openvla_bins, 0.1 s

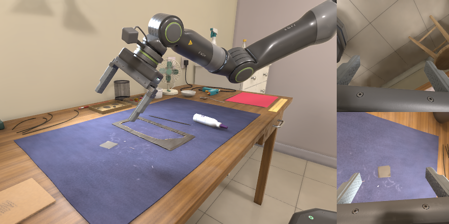R -128 -24 466, -59 80 12, -75 -59 29, 110. L 313 120 168, -27 84 47, -96 -17 -24, 110. Camera 245, 1 -95 -30

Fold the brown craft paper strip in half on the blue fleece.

done
